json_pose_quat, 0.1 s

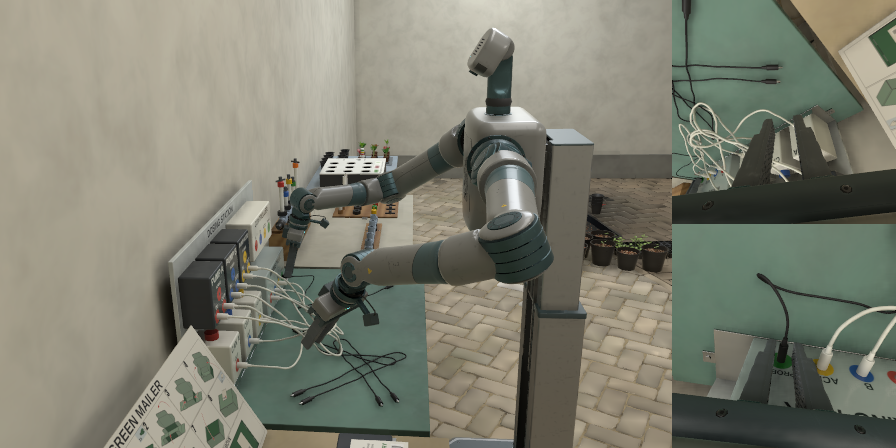R 680 -287 70, 24 0 -97, -2 100 0, 22. L 495 403 195, 47 -34 -81, 58 82 0, 25. Base. Camera 288 1671 887, 11 -94 -31, -99 -11 -3
{"right": {"position": [0.680, -0.287, 0.070], "rotation": [0.119, -0.010, 0.993, 0.000], "gripper": 0.022}, "left": {"position": [0.495, 0.403, 0.195], "rotation": [0.290, 0.289, 0.908, -0.095], "gripper": 0.025}, "base": [0.000, 0.000, 0.000]}

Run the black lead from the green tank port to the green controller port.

{"right": {"position": [0.649, -0.288, 0.088], "rotation": [0.118, -0.135, 0.984, 0.014]}}
